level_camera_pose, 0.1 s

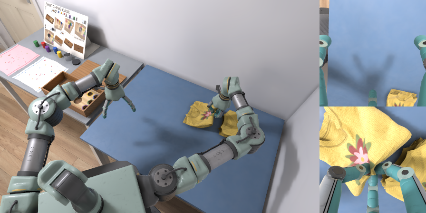R 320 931 669, -8 100 4, 91 10 -41, 3, tips 0 -11 144, 8 5 143, -7 5 143. L -195 816 623, 0 100 0, -29 0 96, 142, tips 0 82 146, 71 -41 146, -71 -41 146. Base. Camera 1016, 1 79 61, 100 -1 0
R580733417492600504591510459003t500500500i500500500m500500500 L451704406500600500471500596142t500500500i500500500m500500500 B500500500

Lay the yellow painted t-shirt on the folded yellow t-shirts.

R581732417492600504591509459013t500519489i477486481m523486481
